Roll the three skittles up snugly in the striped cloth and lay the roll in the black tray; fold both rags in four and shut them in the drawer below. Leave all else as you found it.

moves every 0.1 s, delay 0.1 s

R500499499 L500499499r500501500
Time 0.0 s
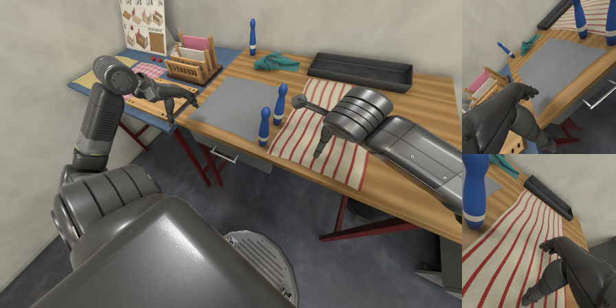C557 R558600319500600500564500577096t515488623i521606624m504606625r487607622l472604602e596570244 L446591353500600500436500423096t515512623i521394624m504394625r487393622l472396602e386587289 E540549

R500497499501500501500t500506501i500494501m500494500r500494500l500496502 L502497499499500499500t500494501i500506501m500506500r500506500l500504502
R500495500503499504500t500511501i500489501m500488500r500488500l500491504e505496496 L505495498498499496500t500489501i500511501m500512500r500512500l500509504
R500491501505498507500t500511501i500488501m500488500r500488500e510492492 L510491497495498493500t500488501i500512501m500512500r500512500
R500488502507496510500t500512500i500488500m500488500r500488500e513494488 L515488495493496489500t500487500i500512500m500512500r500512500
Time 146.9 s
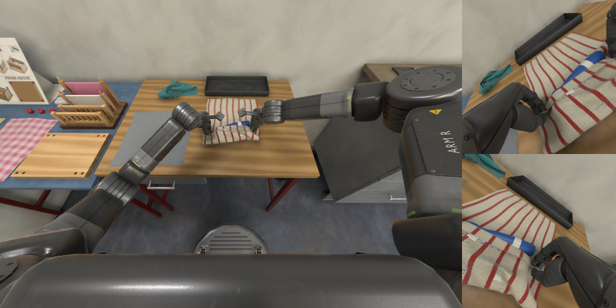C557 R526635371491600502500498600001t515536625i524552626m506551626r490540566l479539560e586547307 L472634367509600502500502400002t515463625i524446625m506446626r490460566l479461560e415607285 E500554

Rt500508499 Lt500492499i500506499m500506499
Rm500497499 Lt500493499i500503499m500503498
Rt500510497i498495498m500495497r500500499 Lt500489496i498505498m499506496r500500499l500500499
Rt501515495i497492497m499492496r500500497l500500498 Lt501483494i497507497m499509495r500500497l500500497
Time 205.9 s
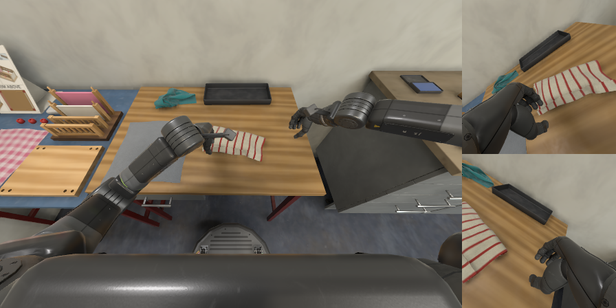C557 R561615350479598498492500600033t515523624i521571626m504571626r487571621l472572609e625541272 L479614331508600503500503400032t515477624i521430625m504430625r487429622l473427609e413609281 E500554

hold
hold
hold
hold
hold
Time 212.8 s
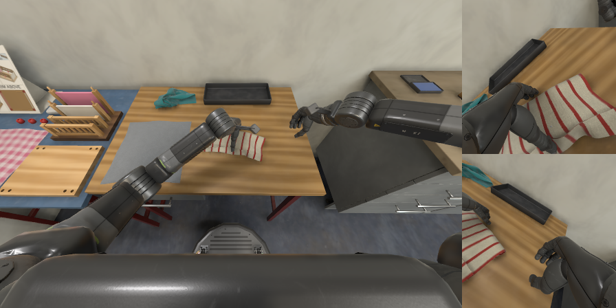C557 R561615350479598498492500600033t515523624i521571626m504571626r487571621l472572609e625542272 L503632355507600500477502403096t515515622i521392623m504392624r487391621l471394601e430607290 E500554

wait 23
L499501500
L500503500
L500504500
L499504499
L498504498
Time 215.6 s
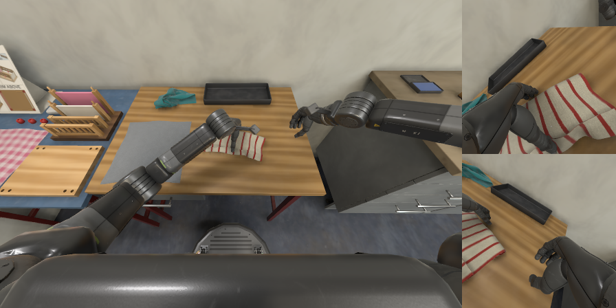C557 R561615350479598498492500600033t515523624i521571626m504571626r487571621l472572609e625542272 L504633355507600500477502403096t515515622i521392623m504392624r487391621l471394601e430607289 E500554

L498504497
L499501497
hold
hold
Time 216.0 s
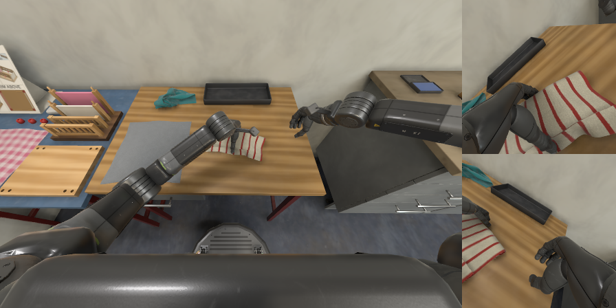C557 R561615350479598498492500600033t515523624i521571626m504571626r487571621l472572609e625542272 L503635354507600500477502403096t515515622i521392623m504392624r487391621l471394601e430608289 E500554

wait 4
L499499499t500494502i500507502m500505501r500506501l500503502
L499499498
Li500504502
L499499497i500504500m500505500r500505500
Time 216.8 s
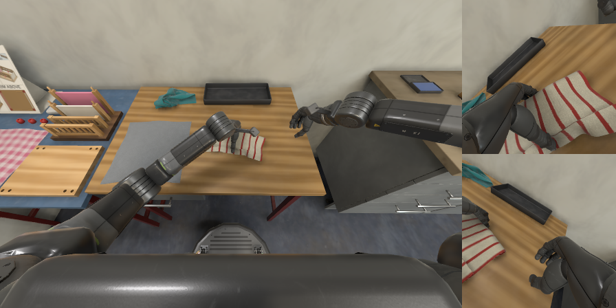C557 R561615350479598498492500600033t515523624i521571626m504571626r487571621l472572609e625542272 L503635354507600500477502403096t515510624i521398625m504396625r487396622l471396602e430608288 E500554

Lt500497501i500505500m500505500
L498500497t500494501i500502500m500505500r500505500l500499500
Lt500494501i500495499m500505500r500505500l500496498e497498502
Lt500501500m500505500r500505500
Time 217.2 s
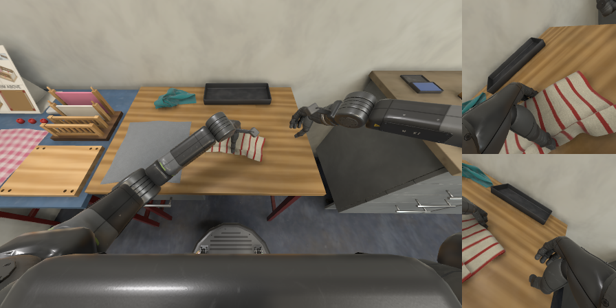C557 R561615350479598498492500600033t515523624i521571626m504571626r487571621l472572609e625542272 L503635353507600501477502403092t515508624i521401626m504401625r488402622l471396602e429608288 E500554

Lm500505500r500505500
Lt500502500m500505500r500505500
Lm500505500r500505500
Lt500501499m500505500r500505500
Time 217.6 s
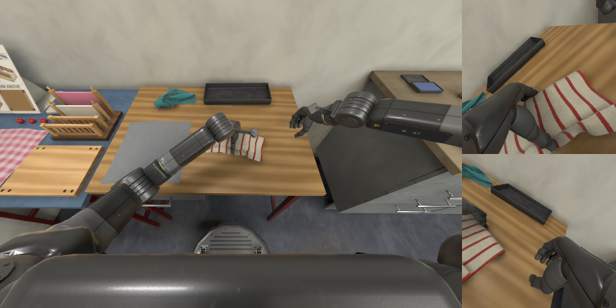C557 R561615350479598498492500600033t515523624i521571626m504571626r487571621l472572609e625542272 L503635353507600500477502403096t515512623i521398625m504405625r487406621l471393601e429608289 E500554

Lm500505500r500506500
Lm500505500r500506500
Lt500501499m500505500r500506500
Lm500505500r500505500
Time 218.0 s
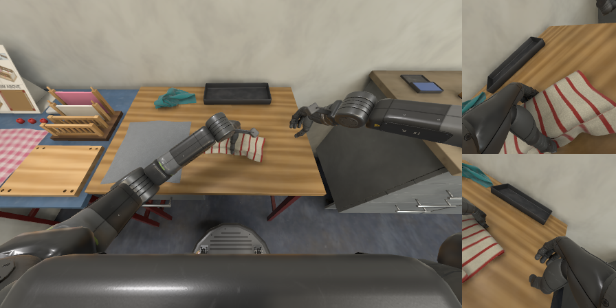C557 R561615350479598498492500600033t515523624i521571626m504571626r487571621l472572609e625542272 L503635353507600500477502403095t515513622i521398625m504409625r487411621l471393601e429608289 E500554

Lt500501499m500505500r500505500
L500498499t499502499m500505500r500505500
Lm500505500r500505500
Lt499501500m500505500r500505500
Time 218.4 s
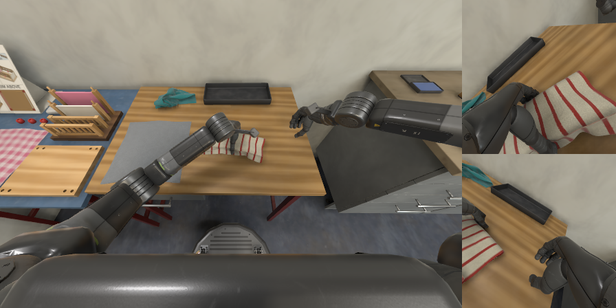C557 R561615350479598498492500600033t515523624i521571626m504571626r487571621l472572609e625542272 L503635353507600500477502403096t515516620i521398625m504414625r487416621l471393601e429608289 E500554

Lm500505500r500505500
Lm500505500r500505500
L499498499t500499500m500505500r500505500
hold
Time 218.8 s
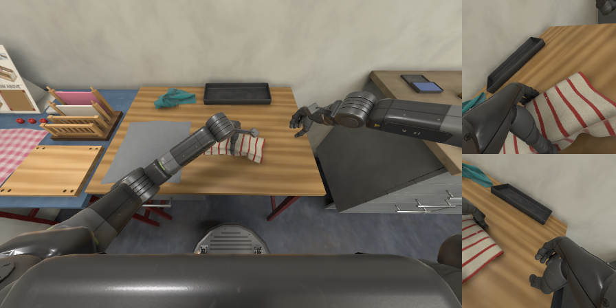C557 R562615350479598498492500600033t515523624i521571626m504571626r487571621l472572609e625542272 L503635353507600500477502403096t516519620i521398625m504417626r487419622l471393601e429608289 E500554

Lm500506499r501505500
Lr501505500
Lm500506500r500505500
Lr500506500
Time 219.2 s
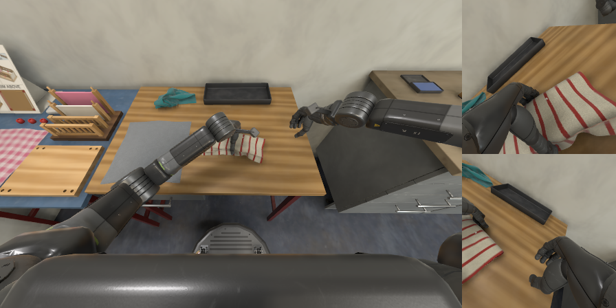C557 R562615350479598498492500600033t515523624i521571626m504571626r487571621l472572609e625542272 L503635353507600500477502403096t516519619i521398625m504419625r488422622l471393601e429608289 E500554

Lm500505500r500506500
Lm501507499r500506499
Lr500507499
Lm500507499r500507499
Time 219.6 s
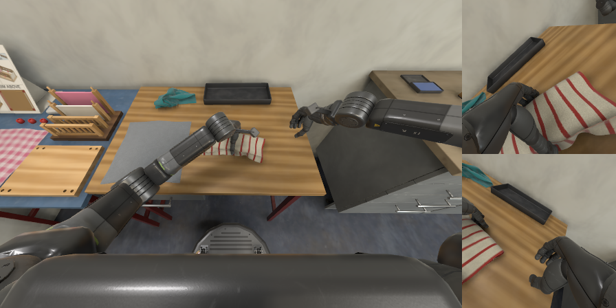C557 R562615350479598498492500600033t515523624i521571626m504571626r487571621l472572609e625542272 L503635353507600500477502403094t516519619i521398625m504424626r487426622l471393601e429608289 E500554

Lm500506499r500506500
Lm500506500r500506500
Lm500506500r500506500
Lm500506499r500507499
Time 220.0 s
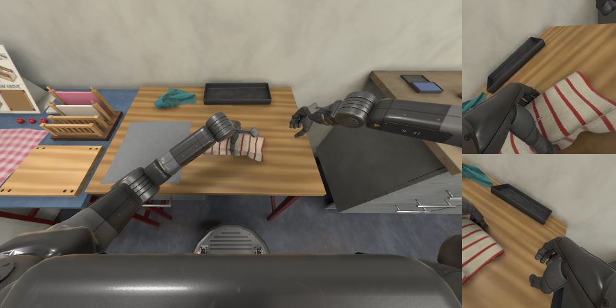C557 R562615350479598498492500600033t515523624i521571626m504571626r487571621l472572609e625542272 L503635353507600500477502403091t516519620i521398625m504428626r487431622l471393601e429608289 E500554

Lm500507499r501507499
Lm500507499r501507499
Lm500506499r500506499
Lm500507499r500506499
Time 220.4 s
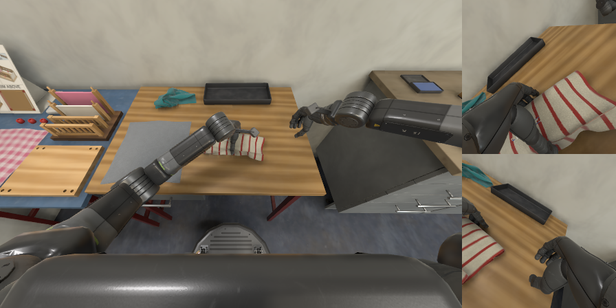C557 R561615350479598498492500600033t515523624i521571626m504571626r487571621l472572609e625542272 L503635353507600500477502403089t516519619i521398625m503433626r487437622l471393601e429608289 E500554

Lm501506499r500506500
Lm501506500r501506500
Lm500506500r500506500
Lm500506500r500507499
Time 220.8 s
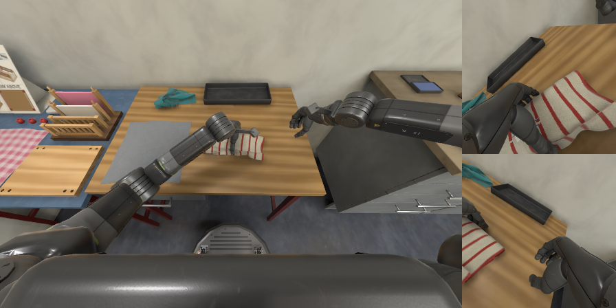C557 R562615350479598498492500600033t515523624i521571626m504571626r487571621l472572609e625542272 L503635353507600500477502403086t516519619i521398625m504439626r487442623l471393601e429608289 E500554

Lm500507499r500507499
Lm500507499r501507499
Lm500507499r501507499
Lm500507499
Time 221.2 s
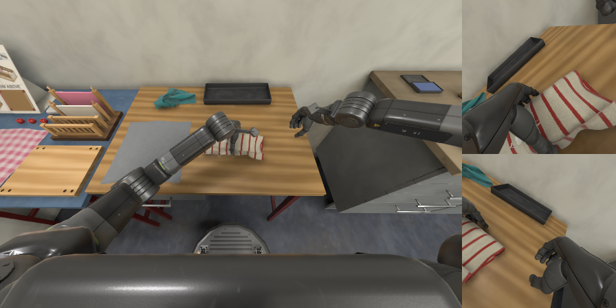C557 R562615350479598498492500600033t515523624i521571626m504571626r487571621l472572609e625542272 L503634353507600500477502403083t516519619i521398625m504445626r487448623l471393601e429608289 E500554

Lm500507499
Lt499496501i500499500m500501499r499490500l500502501
Lt499491503i500503501m501502498r500477500
Lt499485505i500506502m501503498
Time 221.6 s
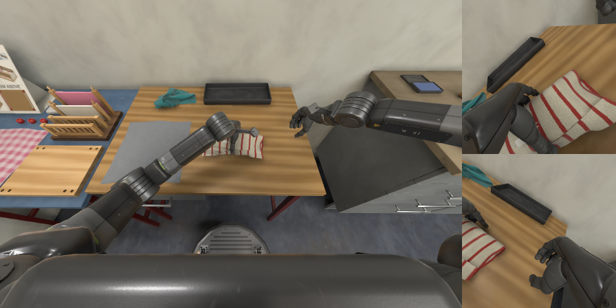C557 R562615350479598498492500600033t515523624i521571626m504571626r487571621l472572609e625542272 L503635353507600500477502403080t516518620i521397625m504449626r487446622l472394601e429608289 E500554

Lt499485504i500507502l500499499
Li500505501m500504498
Lt500489503i500504501m500506499r500501500
Lt500486504i500508499m500507499r500507500
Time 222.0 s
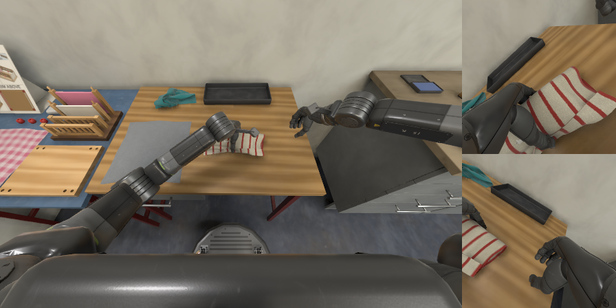C557 R562615350479598498492500600033t515523624i521571626m504571626r487571621l472572609e625542272 L503635353507600500477502403063t515506624i521405627m504452624r488429622l471394601e429608289 E500554

Lr500508500
hold
hold
Lt500494501i500501500
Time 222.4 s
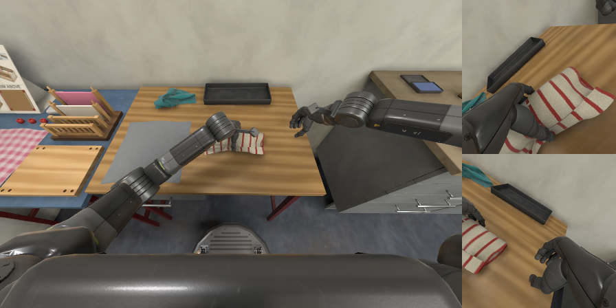C557 R562615350479598498492500600033t515523624i521571626m504571626r487571621l472572609e625542272 L503634353507600500477502403050t515499627i521413626m504456625r488436622l471394601e429608289 E500554

hold
hold
hold
hold
hold
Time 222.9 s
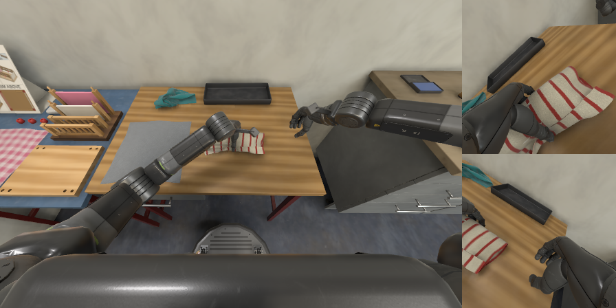C557 R562615350479598498492500600033t515523624i521571626m504571626r487571621l472572609e625542272 L503634353507600500477502403049t516499627i521414626m504455625r488437622l471394601e429608289 E500554

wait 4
L500498499
L499495499
L499490500
L499487500
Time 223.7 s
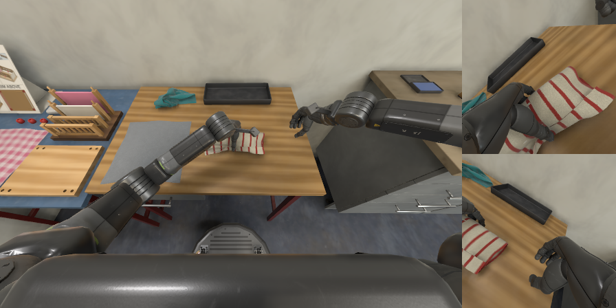C557 R562615350479598498492500600033t515523624i521571626m504571626r487571621l472572609e625542272 L503634353507600500477502403049t516498627i521414626m504455625r488437622l471394601e429608289 E500554

L500484499
L500484499
L500483500
L500483501
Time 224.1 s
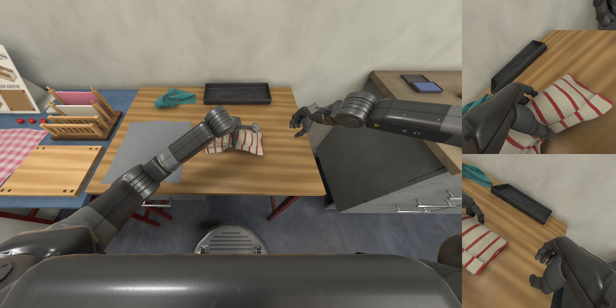C557 R561615350479598498492500600033t515523624i521571626m504571626r487571621l472572609e625542272 L503629353507600500478502403046t516495627i521414626m504455625r488437622l471394601e429606290 E500554

L500482501
L500483502
L500485502
L500487502
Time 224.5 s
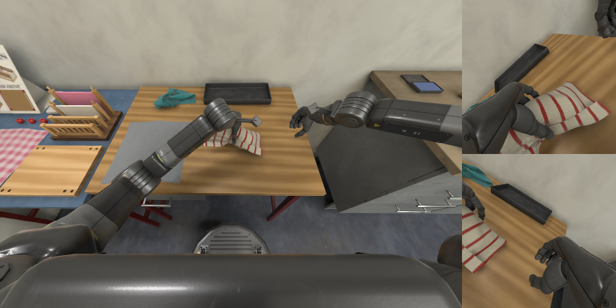C557 R561615350479598498492500600033t515523624i521571626m504571626r487571621l472572609e625542272 L504623354507600501477502403046t516495627i521414626m504455625r488437622l471394601e430604293 E500554

L499490502
L499492501
hold
hold
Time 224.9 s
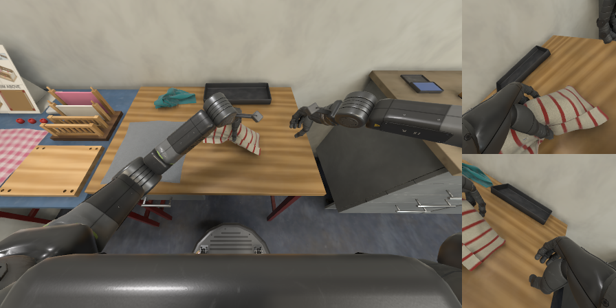C557 R561615350479598498492500600033t515523624i521571626m504571626r487571621l472572609e625542272 L504620355507600500477502403046t516495627i521414626m504455625r488437622l471394601e431602294 E500554

hold
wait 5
L499498500499500498500
L499497500499500496500
L498497500500500494500
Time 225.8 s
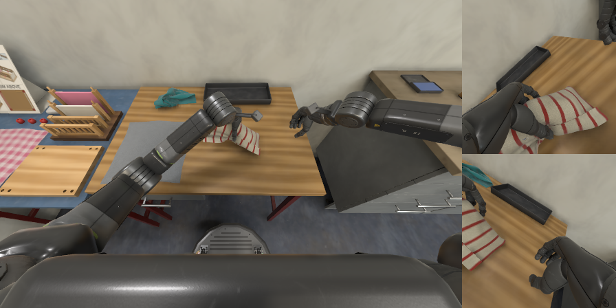C557 R561615350479598498492500600033t515523624i521571626m504571626r487571621l472572609e625542272 L504619355508600500477502403046t516495627i521414626m504455625r488437622l471394601e431602294 E500554

L498496500500500492500
L498496501500500490500
L498495502500500489500
L498495501500500489500
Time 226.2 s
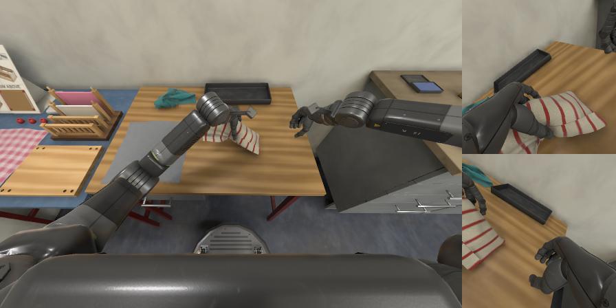C557 R561615350479598498492500600033t515523624i521571626m504571626r487571621l472572609e625542272 L504618356519598500478504403046t516495627i521414626m504455625r488437622l471394601e429604292 E500554

L497495501500500489500
L498495501500500489500
L498495501500500489500
L498495501500500489500
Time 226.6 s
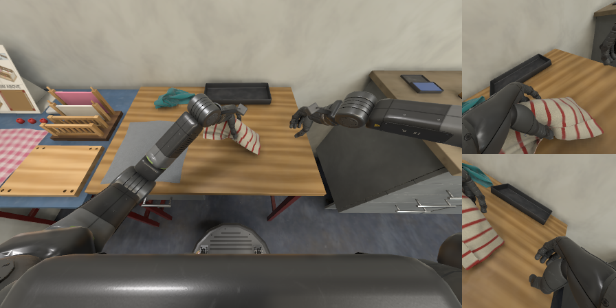C557 R562615350479598498492500600033t515523624i521571626m504571626r487571621l472572609e625542272 L504617357533594499479507403046t516495627i521414626m504455625r488437622l471394601e426607289 E500554

L497496501501500489500
L497496501501500489500
L498496501500500489500
L498495501500500490500
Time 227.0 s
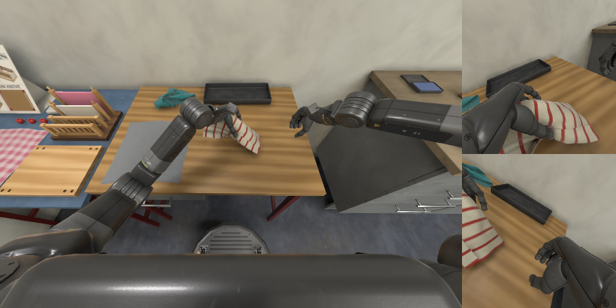C557 R562615350479598498492500600033t515523624i521571626m504571626r487571621l472572609e625542272 L504616357546589500480511403046t516495627i521414626m504455625r488437622l471394601e424610285 E500554

L498496501500500492500
L498497500500500494500
L499498499500500496500e496500498
L499498499
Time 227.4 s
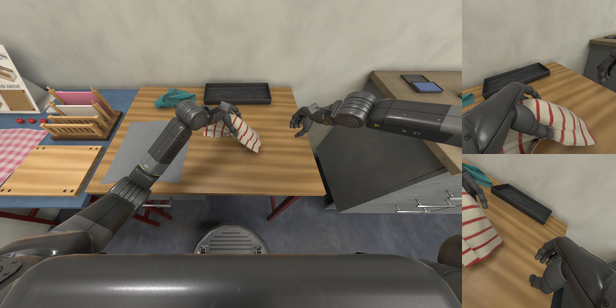C557 R562615350479598498492500600033t515523624i521571626m504571626r487571621l472572609e625542272 L504615358555583500481512403046t516495627i521414626m504455625r488437622l471394601e423611283 E500554

L499498499500500499500
hold
hold
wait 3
L498500499500500502500
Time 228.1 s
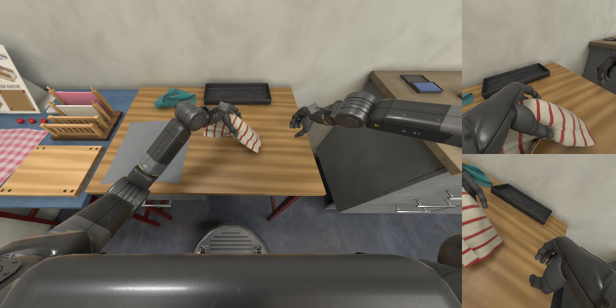C557 R562615350479598498492500600033t515523624i521571626m504571626r487571621l472572609e625542272 L504615358556583500481513403046t516495627i521414626m504455625r488437622l471394601e422611283 E500554

L497502499500500504500
L496505498500500506500
L496507498500500508500
L495509498500500510500
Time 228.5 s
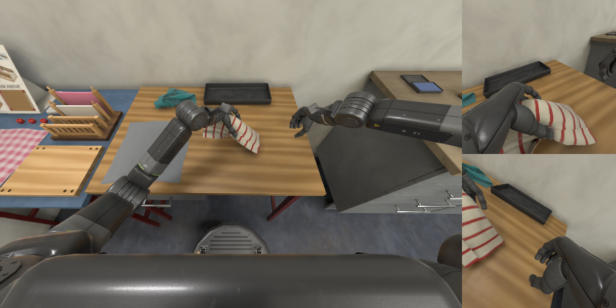C557 R562615350479598498492500600033t515523624i521571626m504571626r487571621l472572609e625542272 L503617358551586500480511403046t516495627i521414626m504455625r488437622l471394601e422611283 E500554

L495510498500500511500
L495511498500500511500
L496511498500500511500
L496511497500500511500
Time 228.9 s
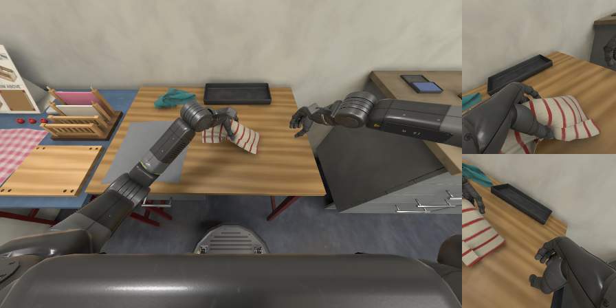C557 R562615350479598498492500600033t515523624i521571626m504571626r487571621l472572609e625542272 L501621357539592500479509403046t516495627i521414626m504455625r488437622l471394601e422610285 E500554

L497511497500500511500
L497512497500500511500
L497512498500500511500
L497512498500500510500
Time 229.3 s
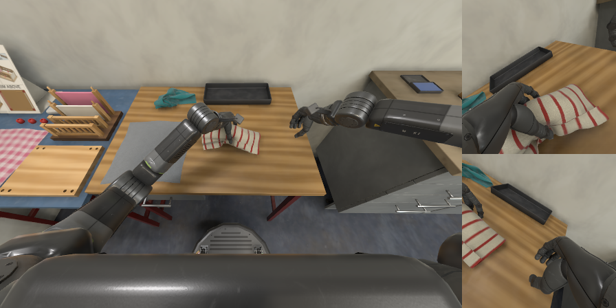C557 R562615350479598498492500600033t515523624i521571626m504571626r487571621l472572609e625542272 L500627357525597500478505403046t516495627i521414626m504455625r488437622l471394601e423609286 E500554

L497512498500500510500
L498511498500500509500
L498510498500500508500
L498508498500500506500
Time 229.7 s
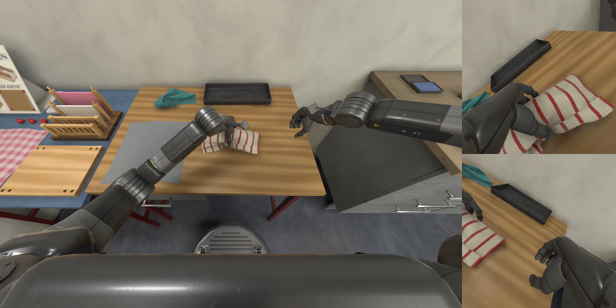C557 R562615350479598498492500600033t515523624i521571626m504571626r487571621l472572609e625542272 L498631356512599500477503403046t516495627i521414626m504455625r488437622l471394601e425608288 E500554

L498507498500500504500
L499504498500500502500
hold
hold
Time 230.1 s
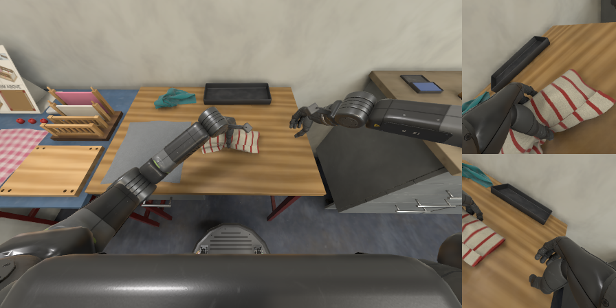C557 R562615350479598498492500600033t515523624i521571626m504571626r487571621l472572609e625542272 L498633356507600500477502403047t516496627i521414626m504455625r488437622l471394601e426608289 E500554

hold
hold
Lm501502498
Lt499502500i500495500m499487503r500489502
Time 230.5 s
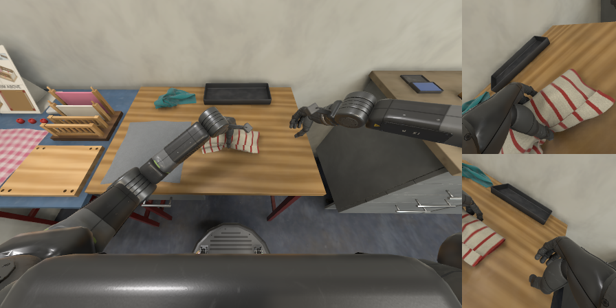C557 R562615350479598498492500600033t515523624i521571626m504571626r487571621l472572609e625542272 L498633356507600500477502403047t516496627i521414626m504455625r488437622l471394601e426607289 E500554

L499500498t499511498i500485499m499458505r500473502
L499499498t500517495i500480497m500442500r500465500
L499497498t500515496m501456497r500468497
L499497498t500509497r500480496
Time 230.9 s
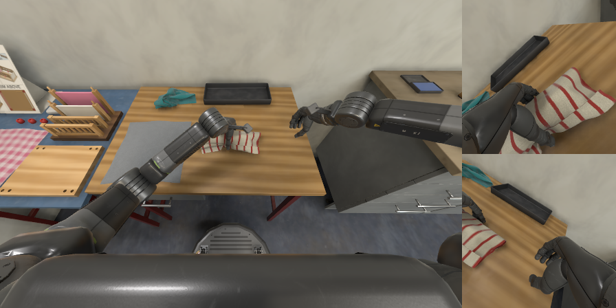C557 R562615350479598498492500600033t515523624i521571626m504571626r487571621l472572609e625542272 L498633356507600500477501403092t515508624i521396625m503407629r487406624l471394601e426608288 E500554

L499497499m500491497
L499497499r500496499
hold
hold
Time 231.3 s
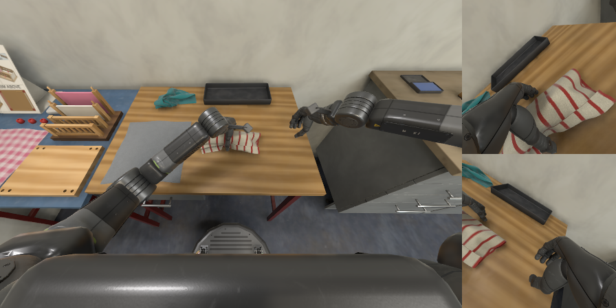C557 R562615350479598498492500600033t515523624i521571626m504571626r487571621l472572609e625542272 L498632356507600500477501403096t515514622i521393624m504392624r487391621l471394601e426608288 E500554

hold
hold
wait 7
L500499499500498500500
L502500499500497500500
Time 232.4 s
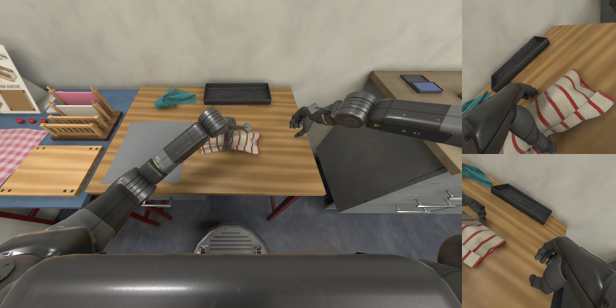C557 R562615350479598498492500600033t515523624i521571626m504571626r487571621l472572609e625542272 L498632356507600500477501403096t515514622i521393624m504391624r487391621l471394601e426608288 E500554

L505501498500494500500
L506501498500493500500
L507501498501492500500
L506501499501492500500
